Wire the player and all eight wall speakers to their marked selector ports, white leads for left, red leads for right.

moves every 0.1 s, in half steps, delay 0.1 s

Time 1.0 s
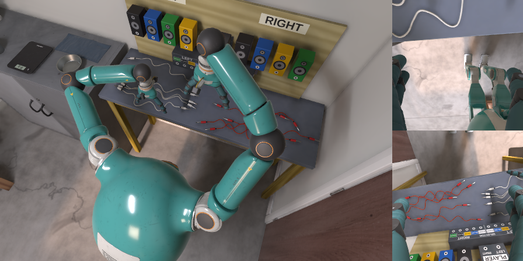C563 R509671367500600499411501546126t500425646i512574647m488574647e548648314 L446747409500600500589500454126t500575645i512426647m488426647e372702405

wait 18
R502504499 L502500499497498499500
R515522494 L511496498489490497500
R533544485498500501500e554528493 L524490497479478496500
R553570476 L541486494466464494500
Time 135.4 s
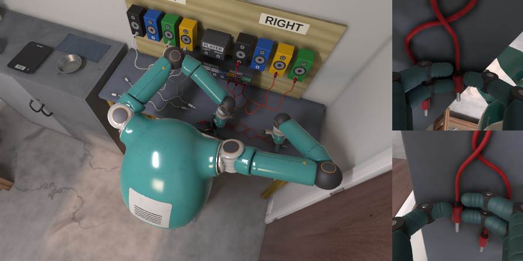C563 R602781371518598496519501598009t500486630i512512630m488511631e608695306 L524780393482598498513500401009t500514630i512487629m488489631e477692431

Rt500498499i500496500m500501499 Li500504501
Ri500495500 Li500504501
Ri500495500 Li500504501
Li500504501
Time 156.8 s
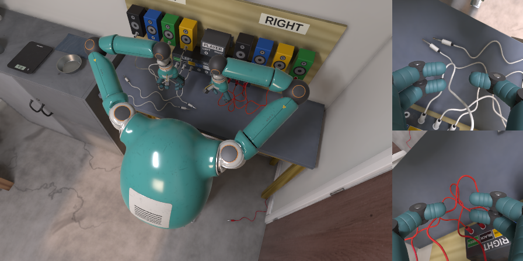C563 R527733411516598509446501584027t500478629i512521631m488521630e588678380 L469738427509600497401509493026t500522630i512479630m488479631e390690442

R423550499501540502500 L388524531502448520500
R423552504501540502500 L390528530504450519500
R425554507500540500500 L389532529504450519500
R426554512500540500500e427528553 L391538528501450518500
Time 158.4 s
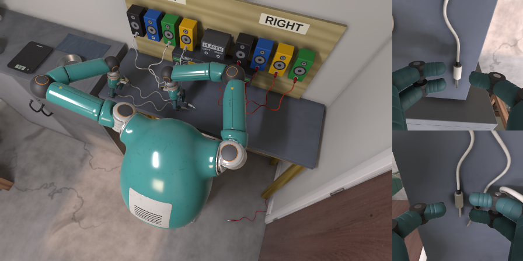C563 R479773426519598494523501597027t500478629i512521631m488521630e539696411 L392771445482598505474500403026t500522630i512479630m488479631e351693393

hold
hold
hold
R503510498 L494512501
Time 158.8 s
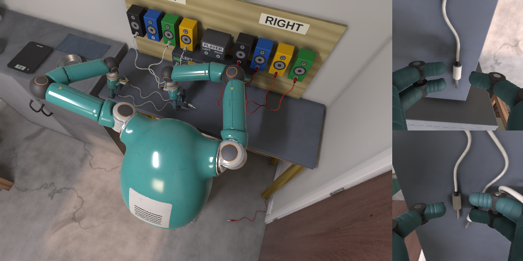C563 R480773426519598495523501597027t500478629i512521631m488521630e538696411 L392771445483598506474501403026t500522630i512479630m488479631e351692392

R509520495 L489522504
R510530497503498501500 L489530504498500501500
R508532498 L490534503
R506528499500500500500 L494530501
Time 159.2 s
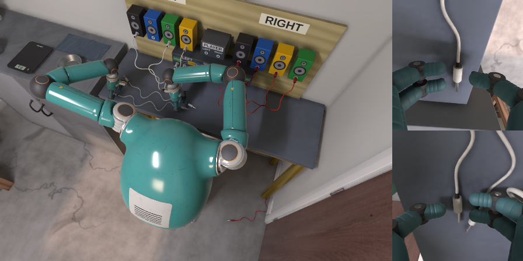C563 R481777426519598496522500597027t500478629i512521631m488521630e540698411 L390776446482598505474500403026t500522630i512479630m488479631e351692393

R502518499 L498520501
R500508500
L501504497
Ri500500501
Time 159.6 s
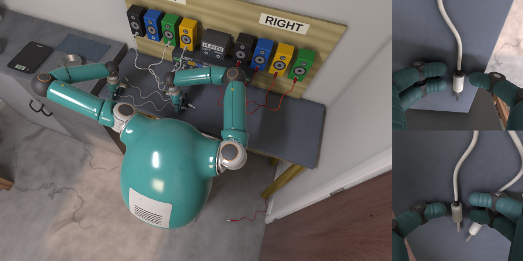C563 R482781425519598496523500597026t500478629i512521630m488521630e540700412 L389780447482598505474501403026t500522630i512479629m488479631e351693395

Li500499502
Rt500506500i500497501m500496500 Lt500494500i500503502m500504500
R499502498i500496501 Lm500505500
Ri500496501m500496501 Li500504501m500505500
Rt500503500i500496500m500496500 Lt500497500i500504501m500505500
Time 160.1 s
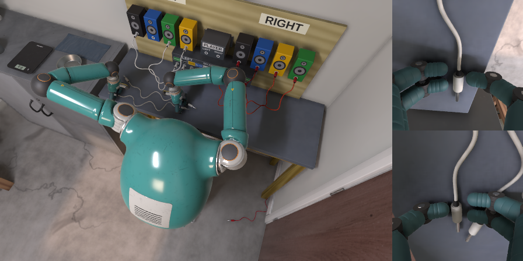C563 R482781426519598496523500597019t500482629i512518630m488518630e540701412 L389780447482598506474501403018t500517630i512481629m488482631e351693394

Ri500496500m500495500 Lt500498500i500504501m500505500
Rt500502500i500496501m500495500 Lt500498500i500504501m500505500
Rt500503500i500496501m500495500 Lt500497500m500505500
Rt500503500i500496501m500495500 Lt500496500i500503502m500505500
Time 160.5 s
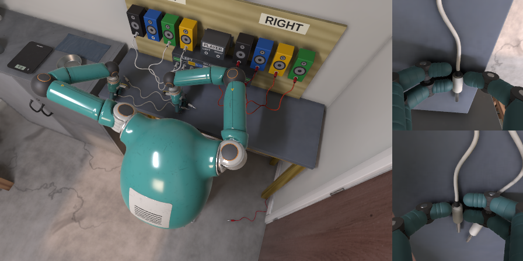C563 R482781425519598496523500597012t500485629i512514630m488513631e540701412 L389780446482598505474501403011t500515630i512486629m488488631e351693394

Rt500504500i500496501m500495500 Lt500501500i500503502m500500499
Rt500498500i500496501m500501500 Li500504501m500499499
Ri500496501m500501500 Lt500502499i500504501
Ri500496500m500501499 Li500504501
